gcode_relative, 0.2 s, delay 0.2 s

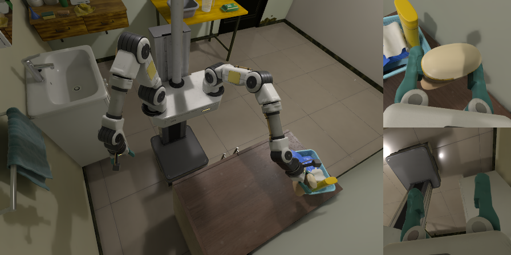R 269 -400 957, 0 0 -100, 0 -100 0, 72. L 712 282 985, 70 51 -51, 59 -81 0, 61. Camera 696 -326 1741, -48 30 -83, 43 90 7

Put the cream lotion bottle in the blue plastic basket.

T2 G91 G1 X1.1 Y30.4 Z0.3 A0.0 B0.1 C3.9 S51.7
